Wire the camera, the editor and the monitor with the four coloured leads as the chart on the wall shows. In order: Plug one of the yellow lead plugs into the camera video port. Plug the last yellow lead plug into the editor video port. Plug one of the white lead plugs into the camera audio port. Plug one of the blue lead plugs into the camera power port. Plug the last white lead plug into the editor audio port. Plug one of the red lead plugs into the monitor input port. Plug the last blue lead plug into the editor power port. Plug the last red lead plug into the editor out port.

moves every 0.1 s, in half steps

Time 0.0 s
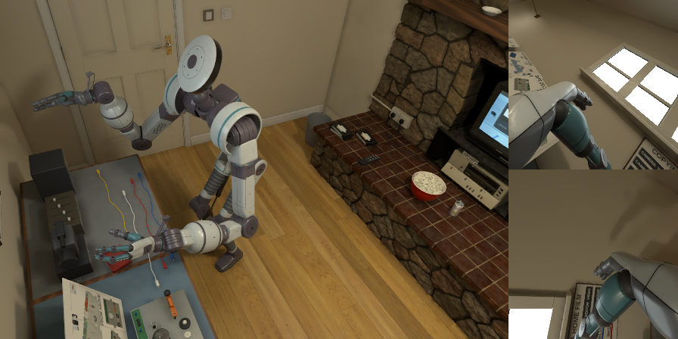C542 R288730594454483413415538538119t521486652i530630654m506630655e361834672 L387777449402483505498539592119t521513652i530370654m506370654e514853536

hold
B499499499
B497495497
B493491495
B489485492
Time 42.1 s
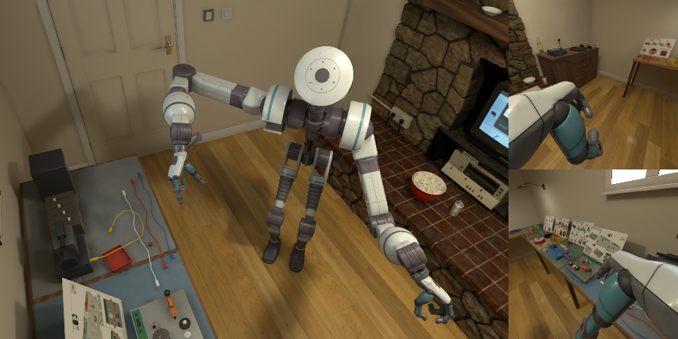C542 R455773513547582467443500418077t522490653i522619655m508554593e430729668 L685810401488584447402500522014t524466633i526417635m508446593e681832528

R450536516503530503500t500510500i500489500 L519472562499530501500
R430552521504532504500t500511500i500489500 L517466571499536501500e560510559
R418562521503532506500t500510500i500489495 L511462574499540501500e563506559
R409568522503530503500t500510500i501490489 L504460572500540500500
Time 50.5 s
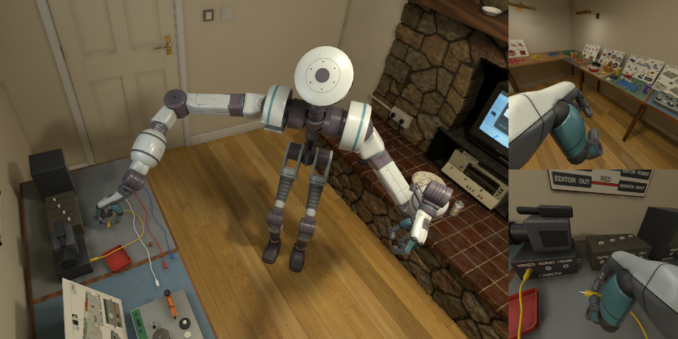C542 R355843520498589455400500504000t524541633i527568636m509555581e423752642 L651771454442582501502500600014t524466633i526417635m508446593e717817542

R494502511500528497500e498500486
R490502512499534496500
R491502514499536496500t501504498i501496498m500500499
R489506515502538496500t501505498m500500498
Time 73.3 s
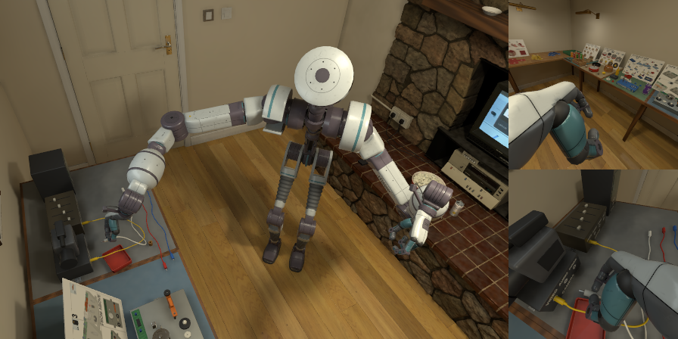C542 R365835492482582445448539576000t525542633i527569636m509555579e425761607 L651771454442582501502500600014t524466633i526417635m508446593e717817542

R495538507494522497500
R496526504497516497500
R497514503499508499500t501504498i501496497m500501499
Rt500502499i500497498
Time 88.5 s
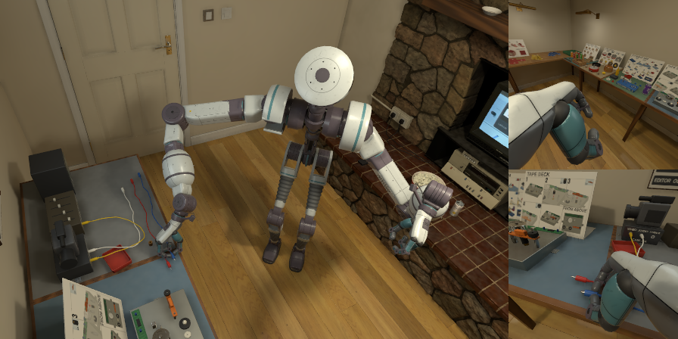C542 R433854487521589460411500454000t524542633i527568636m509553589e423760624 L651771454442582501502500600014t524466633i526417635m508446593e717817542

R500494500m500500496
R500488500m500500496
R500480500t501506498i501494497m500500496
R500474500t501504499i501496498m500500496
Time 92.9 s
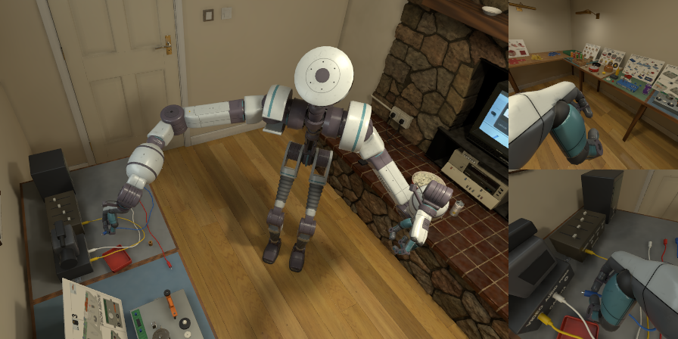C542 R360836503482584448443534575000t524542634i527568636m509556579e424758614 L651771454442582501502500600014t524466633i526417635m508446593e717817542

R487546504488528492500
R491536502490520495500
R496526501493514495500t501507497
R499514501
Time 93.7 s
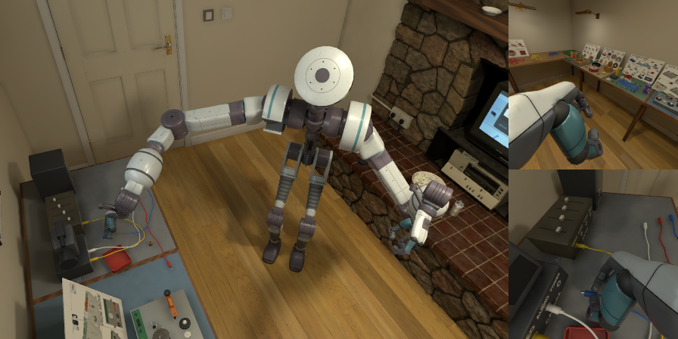C542 R358844503477581445458542580000t524542633i528568636m509556579e424761611 L651771454442582501502500600014t524466633i526417635m508446593e717817542

Rm500499502
hold
R500500500500502500500
hold
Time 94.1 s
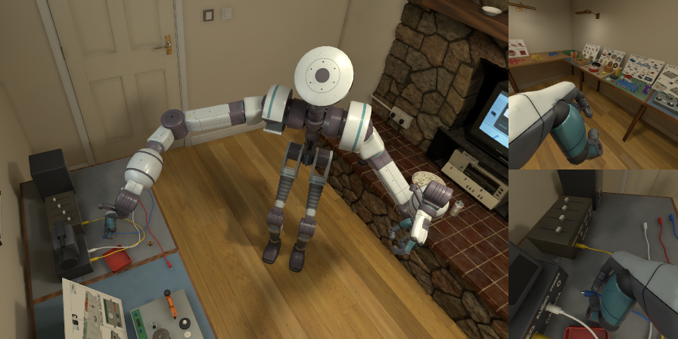C542 R358844503477581446458542580000t524542633i528568636m509555581e424761611 L651771454442582501502500600014t524466633i526417635m508446593e717817542

hold
R483502494501504499500
R468504486502510496500
R460504480502514496500
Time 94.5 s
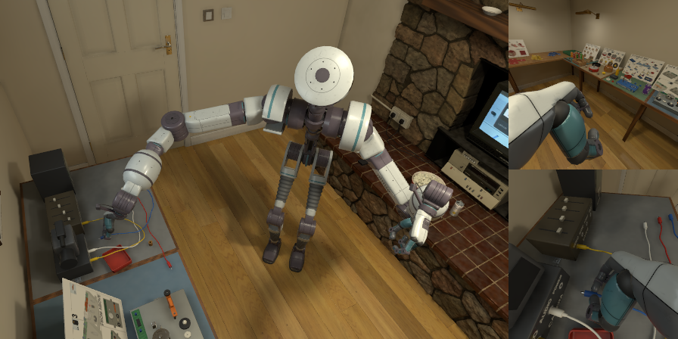C542 R355845502477581447461542582000t524542633i528568636m509555581e425763607 L651771454442582501502500600014t524466633i526417635m508446593e717817542

R461504479502512496500t501505498
R468502483501508499500t501506498i501495497m500500499
R474500489i501494497m500501498
R478498491t501507497i501493496
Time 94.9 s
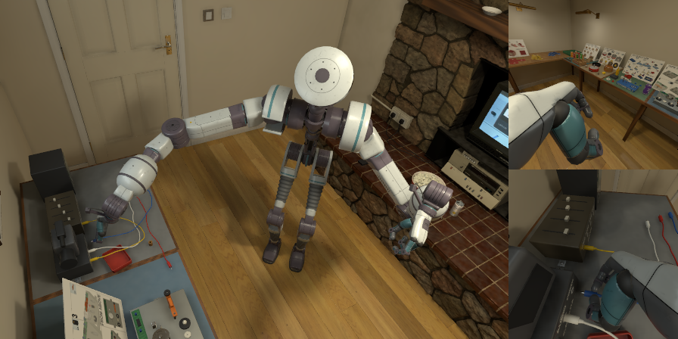C542 R349846499475582449467543584000t524542634i528568636m509555581e428765598 L651771454443582501502500600014t524466633i526417635m508446593e717817542

R479498489500502500500t501505498i500495498
R485500489t501504498i500496498
R488500492i501496498m500499501
R490500495m500499502
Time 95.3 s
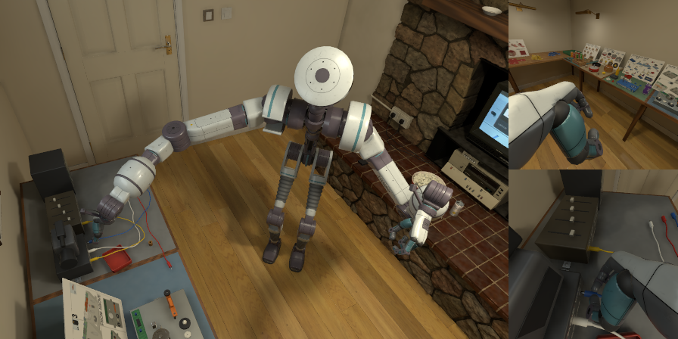C542 R345846497475583449468543585000t524542634i527568636m509556579e429765593 L651771454443582501502500600014t524466633i526417635m508446593e717817542

R493500495
hold
Rt501505498i501495497
R497500500i501494497m500501499
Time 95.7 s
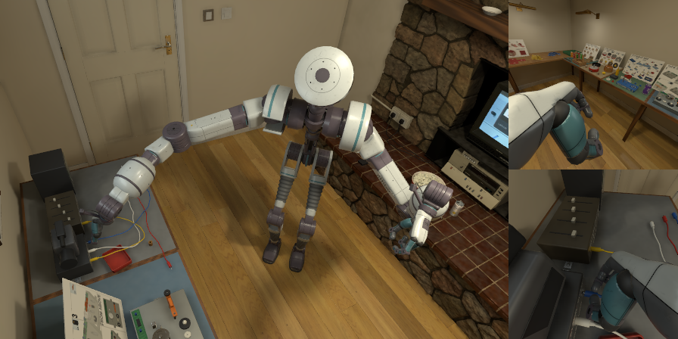C542 R344845496475582449468543585000t524542633i528568636m509555581e429765592 L651771454442582501502500600014t524466633i526417635m508446593e717817542

Rt501506498m500501498
Rt501507498i501493496
R497500497t502512495i502488493m500499500
R496500496t503519491i504482488
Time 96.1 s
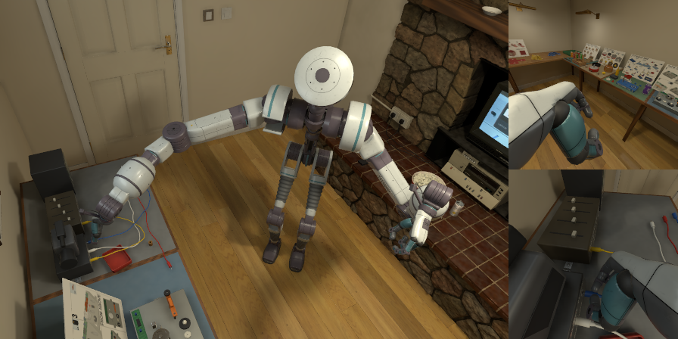C542 R344845496475582449468543585000t523543633i527568636m509556580e429765592 L651771454442582501502500600014t524466633i526417635m508446593e717817542

R495500494500502500500t504522489i505479486
R493498495m500501499
R490498495501502499500i505478485
R489500497501502499500
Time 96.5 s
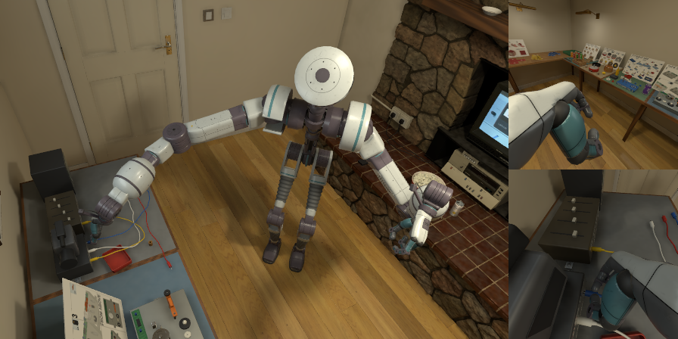C542 R343845496475583450469542585000t523544633i527569637m509556579e430766590 L651771454442582501502500600014t524466633i526417635m508446593e717817542

R489500497
R489502494
R488502492
R488502492
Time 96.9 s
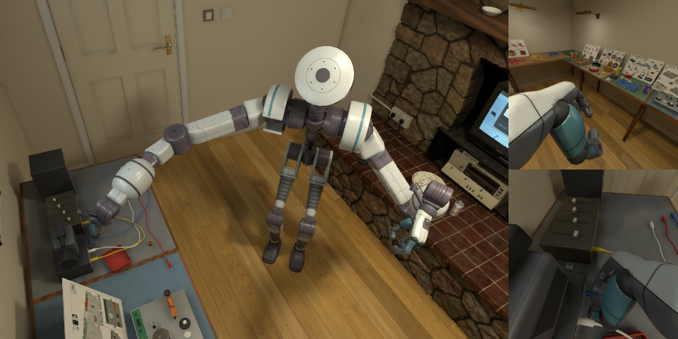C542 R343845495475583450470542586000t522544633i527569637m509556579e431766588 L651771454442582501502500600014t524466633i526417635m508446593e717817542

R489500494
hold
R492498497
R489500497
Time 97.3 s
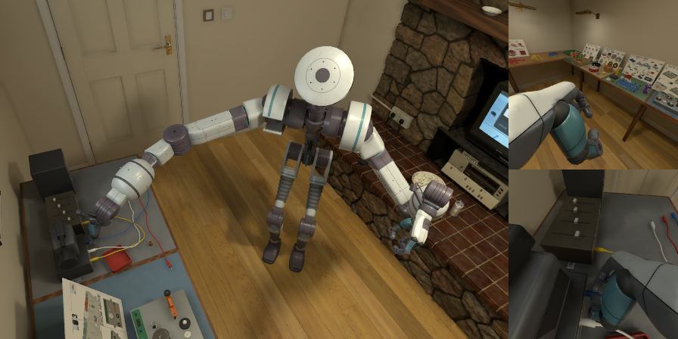C542 R342845495475583450470542586000t522544633i527569637m509556579e431766587 L651771454442582501502500600014t524466633i526417635m508446593e717817542

hold
R489502494
hold
R489500491
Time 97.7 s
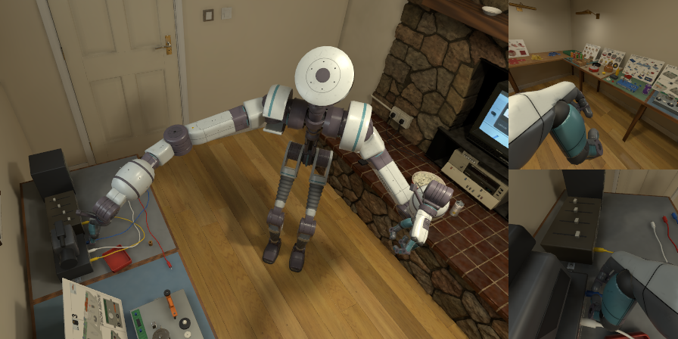C542 R342845495475583450470542586000t521544633i527569637m509556579e431766587 L652771454442582501502500600014t524466633i526417635m508446593e717817542

hold
R489500494
R489500494
hold
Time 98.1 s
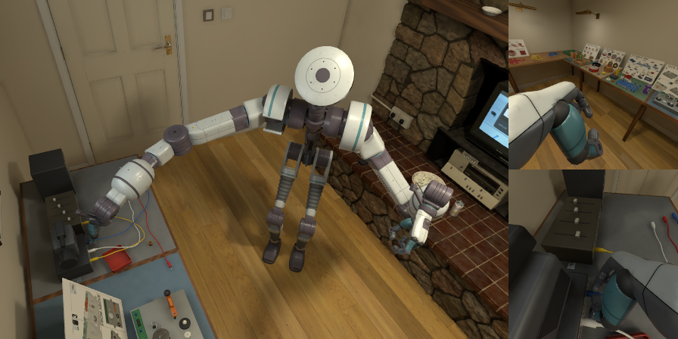C542 R342845495475583450470542586000t520545633i527569637m509556579e431766586 L651771454442582501502500600014t524466633i526417635m508446593e717817542

hold
R494500497
R501500501
hold
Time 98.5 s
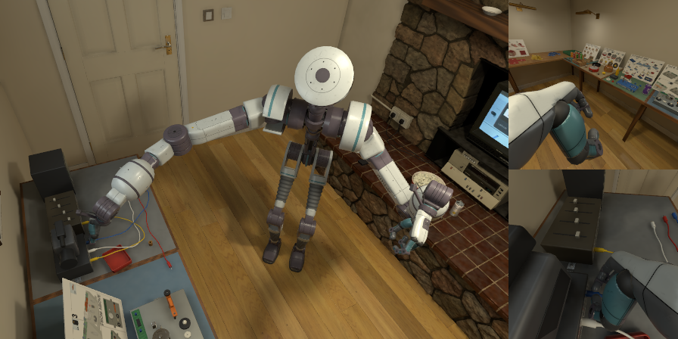C542 R342845495474583450470542585000t521544633i527569637m509556579e431766588 L651771454442582501502500600014t524466633i526417635m508446593e717817542

hold
hold
R497500497t504516492i503483489
Rt501505498i501494497
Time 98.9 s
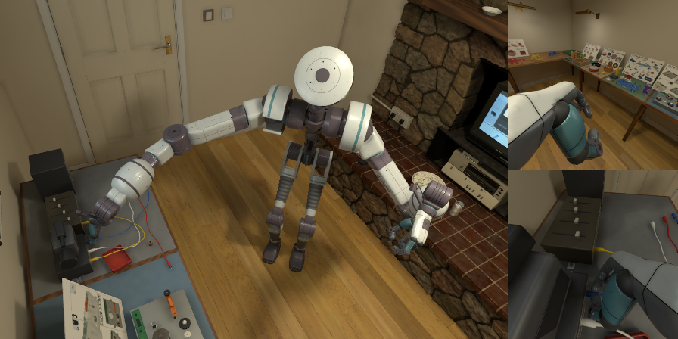C542 R342845495475583450470542585000t521544633i527569637m509556579e431766587 L651771454442582501502500600014t524466633i526417635m508446593e717817542

Rt500499500i499500500
Ri499501500
R499500499t500499500i499501500
Rt500498500i500501500
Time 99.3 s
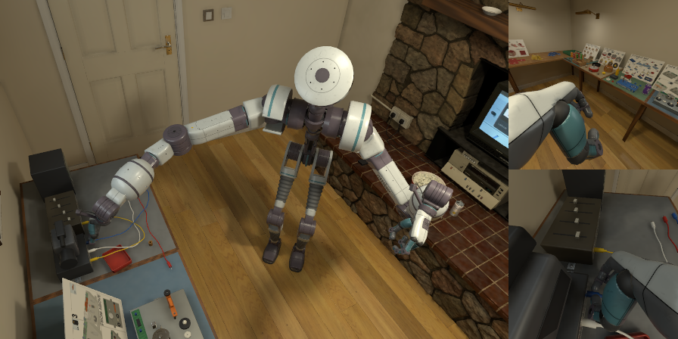C542 R341845495475583450470542586000t521543633i527571638m509556579e431766587 L651771454442582501502500600014t524466633i526417635m508446593e717817542

Rt500496500i499503500
Rt501493500i499508499m500499504
Rt502493500i499512497m500500507
Rt502496500i499507498m500500507
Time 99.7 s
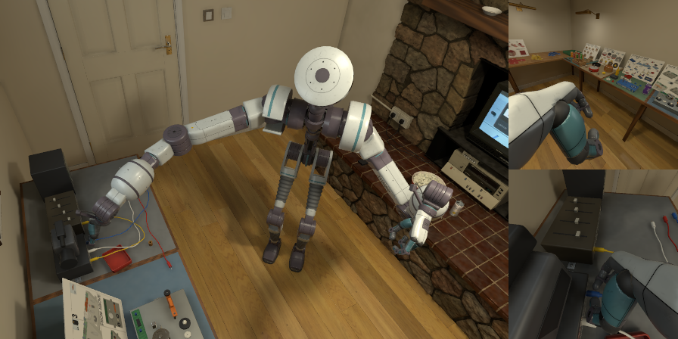C542 R342845495475583450470542586010t522537633i526578636m509555583e431766587 L651771454442582501502500600014t524466633i526417635m508446593e717817542

Rt502499500i500502499m500500507
Rt501501500i500498500m500499506
Rm500499505
hold
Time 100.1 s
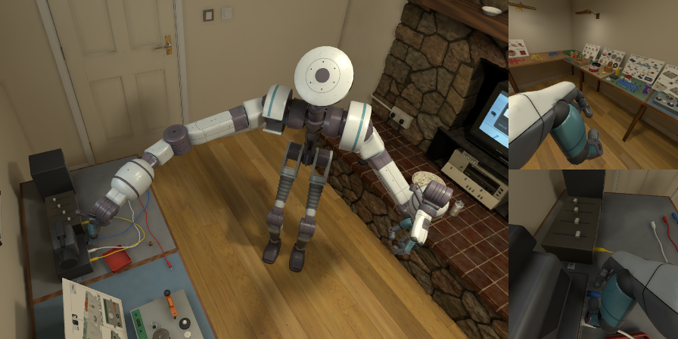C542 R342845495475583450470542586011t524536633i526580635m509555590e431766587 L651771454442582501502500600014t524466633i526417635m508446593e717817542

R500498503m500500502
R501484510
R503468519t501498500i500503500
R510452523501500501500
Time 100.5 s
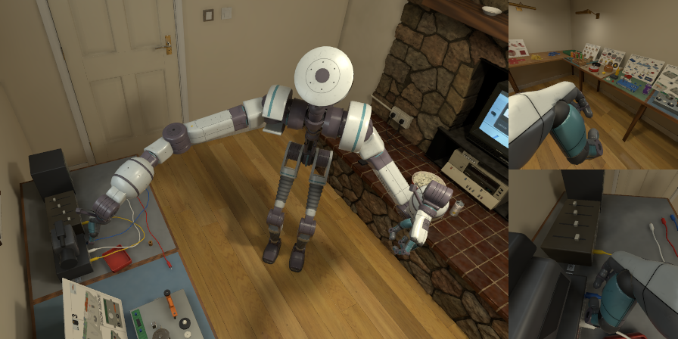C542 R342842497474583450470542586011t524536633i526580635m509554593e430764591 L651771454442582501502500600014t524466633i526417635m508446593e717817542

R523446522504500502500
R540438520510500502500t500499500
R554428521514500503500
R564420520518500505500
